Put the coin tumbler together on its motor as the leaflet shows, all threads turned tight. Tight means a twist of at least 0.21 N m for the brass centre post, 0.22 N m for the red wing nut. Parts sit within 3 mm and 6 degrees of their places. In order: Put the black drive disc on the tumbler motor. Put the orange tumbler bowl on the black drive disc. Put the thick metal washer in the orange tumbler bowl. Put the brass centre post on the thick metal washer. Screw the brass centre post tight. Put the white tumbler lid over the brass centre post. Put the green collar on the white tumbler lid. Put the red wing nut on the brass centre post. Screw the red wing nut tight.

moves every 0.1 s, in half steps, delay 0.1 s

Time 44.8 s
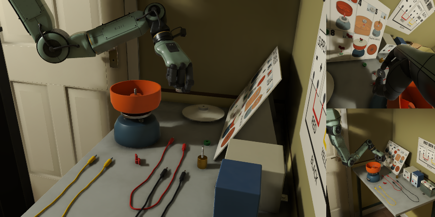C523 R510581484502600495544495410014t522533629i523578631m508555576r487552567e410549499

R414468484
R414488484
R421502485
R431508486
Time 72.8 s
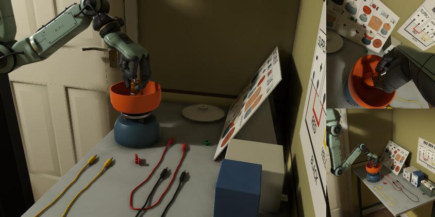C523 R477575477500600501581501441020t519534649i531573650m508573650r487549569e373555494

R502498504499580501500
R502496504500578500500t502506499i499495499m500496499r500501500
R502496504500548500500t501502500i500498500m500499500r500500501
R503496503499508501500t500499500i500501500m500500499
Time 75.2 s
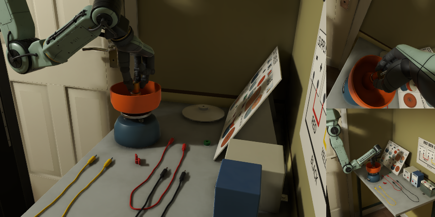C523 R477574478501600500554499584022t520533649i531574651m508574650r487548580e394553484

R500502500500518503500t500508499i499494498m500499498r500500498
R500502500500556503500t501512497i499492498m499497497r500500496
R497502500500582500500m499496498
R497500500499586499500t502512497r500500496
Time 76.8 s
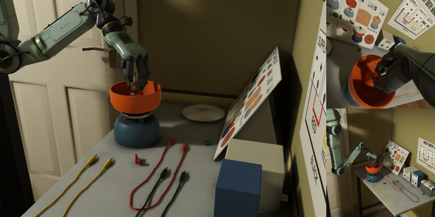C523 R476575477500600501565500424019t519535648i531573651m508574650r487551568e376555494

R500498503499558501500t501504499i500497499m500498499
R501498501500520503500t500500499i501500500m500501500r501499501
R501498501500476503500t500499500i500501500r500499501
R500498503500438500500m500501500
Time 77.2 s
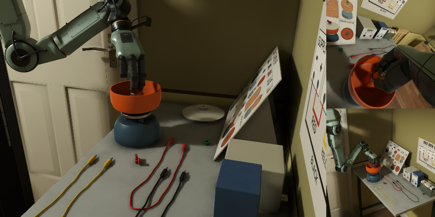C523 R477575477500600500529500404021t519534648i532573650m508574650r487551567e387555496

R499498501500422500500t500499500i499501500m500501500
R500500500500424500500t500498500i500502500m500502500
R500500500501428499500t500496500i500504500m500504500
R500500500501430499500i500504500
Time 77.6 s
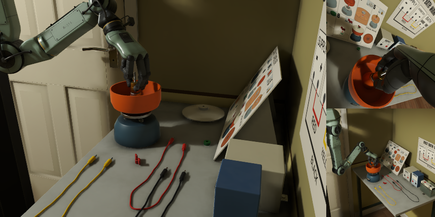C523 R477574478499600500573501431024t519533648i531575651m508576650r486551568e375555494

R500500500501432499500t501499500i500504500m500503500r500499504
R500500500501434499500t501501501i500504500r500499506
R500500500501434499500i499502500r500499506
R500500500500434500500t500501500i499501499r500499507
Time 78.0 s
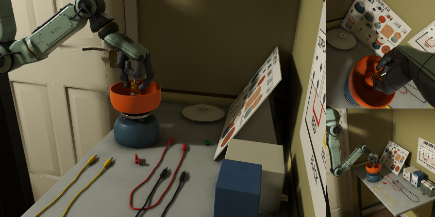C523 R477574478499600500597501478031t520530648i531580651m508580650r486550571e371555494

R500500500500434500500t500501500r500499506
R500500500503430500500
R500500497501424501500
R500500497501420501500t500503500i500498500m500497500
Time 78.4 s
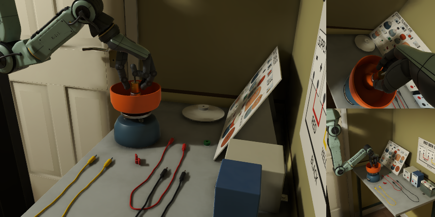C523 R477574478500600500596500529030t520531649i530581650m508580650r486548579e378555492

R500502500501414501500t500506500i500496500m500495500
R500500500501418501500m500495500
R501498499501452501500t499500500i500496500m500495500
Ri500496500m500495500
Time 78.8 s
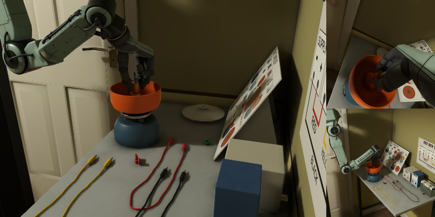C523 R476575478501600500560500580024t520534649i530578650m508576650r486548579e392553485

R500500503500498503500i500496500m500495500
Ri500496500m500499499
R500500500501510501500i500495500
R499502499500544500500t500504499i501500500m500498499
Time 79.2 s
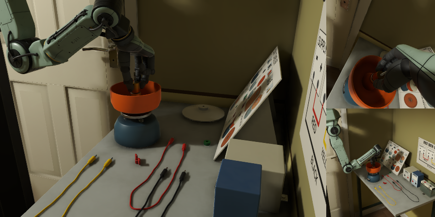C523 R477574478500600500554500584022t519532649i531574650m508572650r486548579e395553484

R497500500499578501500t501508498i500499499m500495499r500500499
R499498501500586500500t501511498i499498499m500494499r500500496
R499500501499582499500t502511498i499496499
R499500501499576499500t502511498i499496499m500493497r500500496
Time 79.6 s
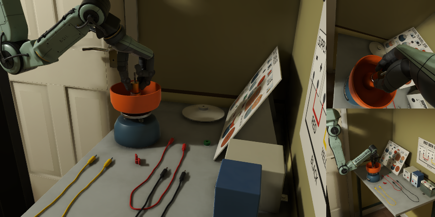C523 R477575478499600501587501549020t519534649i531574650m508573650r486548578e383555490

R499500501499572499500m500492497r500500497
R499500501499568499500r500500497
R499498501499566499500r500501497
R499498501499566499500
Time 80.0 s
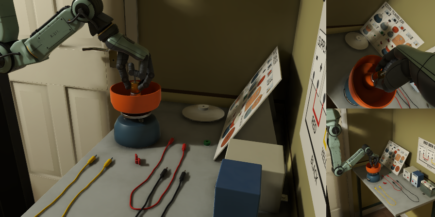C523 R477575478499600501600501496020t519534649i531573650m508573651r486549573e373555494

R500500503499566499500r500501497
R500500503497568500500
R500498503499570501500m499492496r500501497
R500498503500572500500
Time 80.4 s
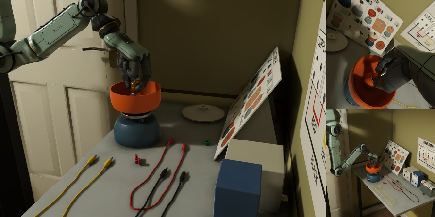C523 R477575477500600500585500448020t519535649i531573650m508573651r486550570e372555494

R500500503500576500500
R500498503499582501500i499495498r500501499
R500498503499568501500t501506499i499497499m500495498
R500498503499532501500t500501500i500499500m500499500r500500501
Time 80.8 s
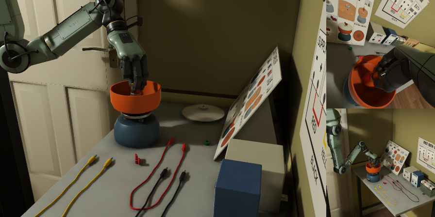C523 R476575477500600500542500409019t519535649i531574650m508573650r486551568e383555495

R500498503500490503500t500499500i500501500m500501500r500499501
R500498503501448501500t500499500
R500498500500424500500t500499500i500501500m500501500
R500500500500422500500t500498500i500501500
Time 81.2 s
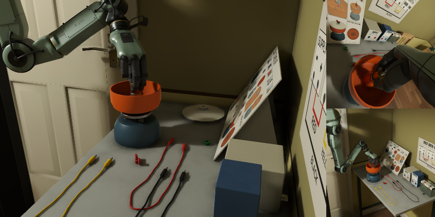C523 R477575478499600500546501411023t519534649i531575650m508575651r486550569e383555495

R501500501501426499500t500495500i500504500m500504500
R501500501501430499500t500496500i500505500m500507499r500499505
R500500500500432497500t500499500r500499507
R499500499500434497500i500502500m500503499
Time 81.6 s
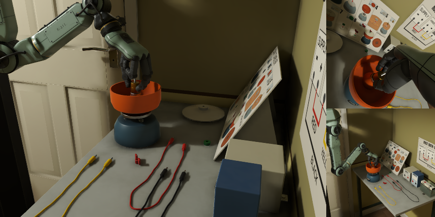C523 R477575478498600500587501450030t519530649i531579650m508579651r486550570e373555494

R499498499501434499500t500502500m501500500r500499506
R500500500500434500500
R500500500500432500500r500499503
R500500500501430501500m500499500
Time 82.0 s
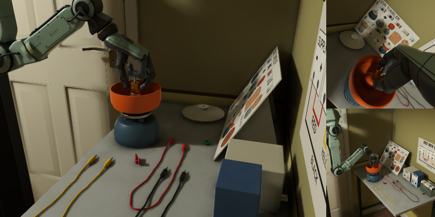C523 R477575478499600499600501499031t519531649i531581650m508582650r486548578e373555494

R501500499501426501500r500500501
R501500499501422501500t500503500i500498500m500498500
R501500499501418501500t500507500i500495500m500495500
R500500500503414503500i500495500m500495500
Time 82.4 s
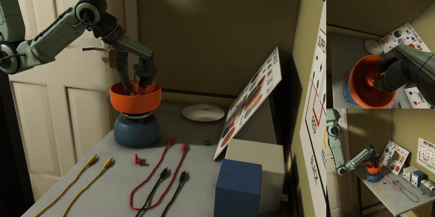C523 R477574478500600499585501553030t519532649i531581650m508580650r486548579e383555490

R500500500503438503500t500501499i500494500m500495500
R501500499501476501500i500494500m500495500
Ri500494500m500495500
Rt500502500i500499500m500499500
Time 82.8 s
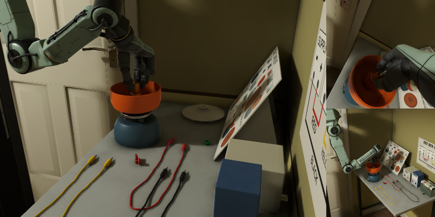C523 R477575478500600500554500584022t520533649i531574650m508575650r486548580e394553484

Rt500507499i499498499m500499499r500500499
R500500500500532500500t501511498i499497498m500497498r500500497
R500500500500572500500t501513497i499495498m499495498r500500496
R499498501500586500500t501512497
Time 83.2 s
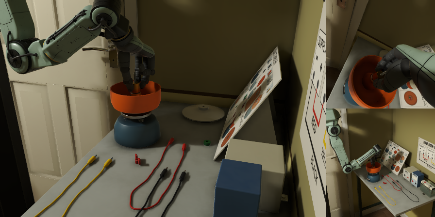C523 R477575478499600500562500578021t519534649i531573650m509574650r486548579e392553485

R499498501499584499500i499494498r500500496
R501498501499578499500m500495498
R501498501499572499500t503511498r500500497
R500498500499568499500r500501497
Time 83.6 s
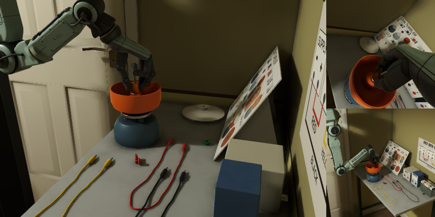C523 R477575478499600500597501526019t518535649i531573650m508574650r486548574e378555492

R500498500499566499500
R500498503499566499500t503511497r500501497
R500498503499566499500
R501498501499568499500m500494498r500501497
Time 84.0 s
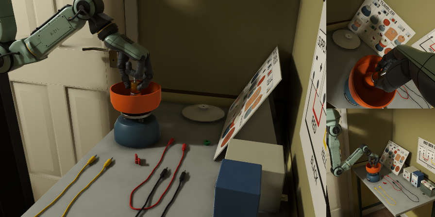C523 R477575478499600501597501475019t519535649i531573650m508574650r486549571e371555494

R501498501499568501500
R500498503499570501500
R501498501499574501500r500502499
R501498501499580501500
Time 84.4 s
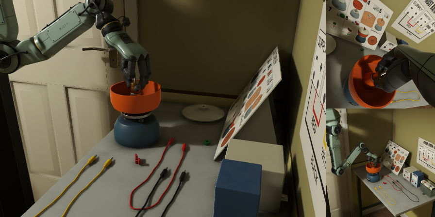C523 R477575477499600500571501430019t519535649i531573650m508574650r486550568e375555494

R500498503499576501500t502508498i499496499m500496498r500501500
R500496503499544501500t500502500i500499500m500499500r500499500
R501496501500502500500t500499500i500501500m500501500r500498501
R501498501500458500500
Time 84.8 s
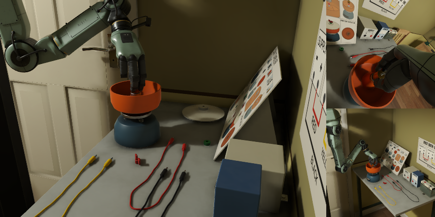C523 R477575477500600500529500404020t519535649i531574650m508574650r486552567e387555496

R500498503501428501500t500499500i500501500m500501500
R499500501500422500500t500499500i500501500
R500500500500426500500t500497500i500503500m500503500
R500500500500428500500t500496500i500504500m500504499
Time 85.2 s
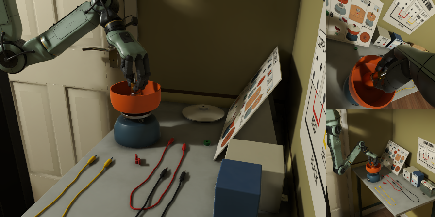C523 R477574478499600500567501426023t519533649i531575650m508576651r486550568e377555494

R500500500501432499500t500498500m500504499
R500502500501434499500i500503500m500503500r500499504
R500500500501434499500t500501500r500499506
R499500499501434499500i499501500r500500508
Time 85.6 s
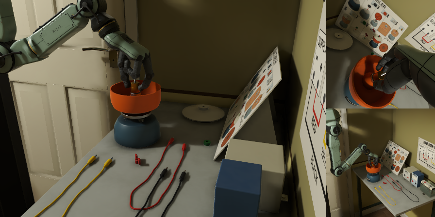C523 R477574478499600500595501470030t519530649i531579650m508580650r486550569e371555494

R500500500500432500500r500499507
R500500500500432500500t500501500r500499505
R501500499501428501500r500499503
R501500499501424501500i500499500m500498500r500500502
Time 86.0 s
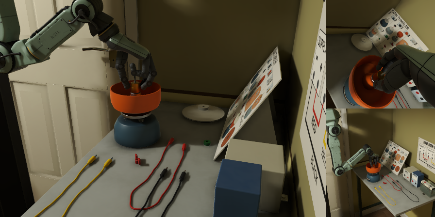C523 R477574478500600499598500521031t519531649i531580650m508581650r487548578e376555493

R500502500501418501500t500504500i500495500m500495500
R500502500503412503500t500506500i500494500m500494500
R501498499503430503500t500501500i500494500m500494500
R501498499501466501500i500494500m500494500
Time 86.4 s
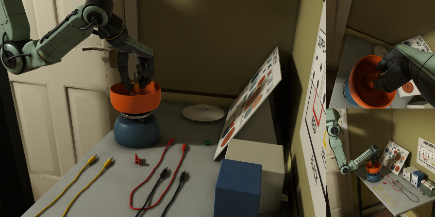C523 R477575478500600500566500575025t520533649i531577650m508577650r486548580e390554486

Ri500497499m500494499
Ri500499499m500497499
Rt500507499i500497499r500500499
R499500499499522501500t501511498i499496499m500497498r500500497
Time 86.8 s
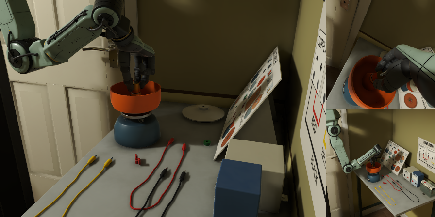C523 R477574478500600500554500584022t519532649i531573650m508572651r486548580e395553484

R499500499499560501500t501513497i499494499m500495498r500500496
R497500500500584500500t501509498i499495499m500496498
R499500501499586499500t501509498m499495498r500500496
R499500501499580499500t502510497i499494498
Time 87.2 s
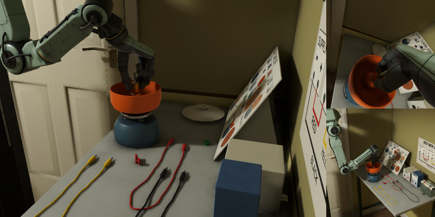C523 R477574478499600500582501557020t519534649i531573650m509573650r487548576e386555488

R499500501499574499500t503511497m499494497r500500497
R499500501499570499500r500501497
R499500501499568499500t504511498r500501497
R499500501499566499500r500501497
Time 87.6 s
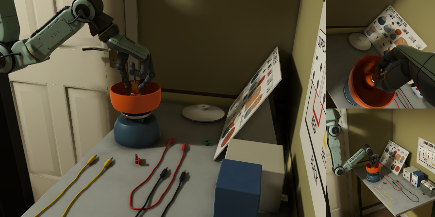C523 R477575478499600500600501503019t518534648i531573650m508573650r487548572e374555494

R499498501499566499500
R500500503500566500500m500494498r500501498
R500500503499568501500
R500500503499570501500
